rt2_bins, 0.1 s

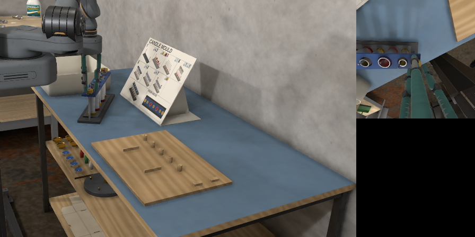R 346 187 147, -1 1 -100, 21 -98 -1, 39. Base. Camera -222 -1429 693, 48 80 -37, 86 -50 5

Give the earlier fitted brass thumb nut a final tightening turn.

0 128 128 128 128 128 128 178 128 128 128
